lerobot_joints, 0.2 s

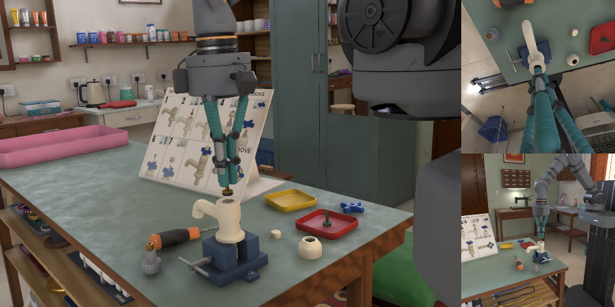R joints -38 49 31 108 -13 48 -52, 531 24 165, -1 0 -100, 48 -88 0, 4. Torso joints 810. Base. Camera 24 435 365, 75 -62 -24, -65 -76 -6
{"j1.pos": -37.9, "j2.pos": 49.4, "j3.pos": 31.1, "j4.pos": 108.4, "j5.pos": -12.9, "j6.pos": 47.6, "j7.pos": -52.1, "grip.pos": 3, "t1.pos": 809.8, "forward.pos": 0.0, "left.pos": 0.0, "turn_left.pos": 0.0}

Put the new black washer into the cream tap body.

{"j1.pos": -38.1, "j2.pos": 49.7, "j3.pos": 31.9, "j4.pos": 108.7, "j5.pos": -12.4, "j6.pos": 46.3, "j7.pos": -51.8, "grip.pos": 0, "t1.pos": 809.8, "forward.pos": 0.0, "left.pos": 0.0, "turn_left.pos": 0.0}
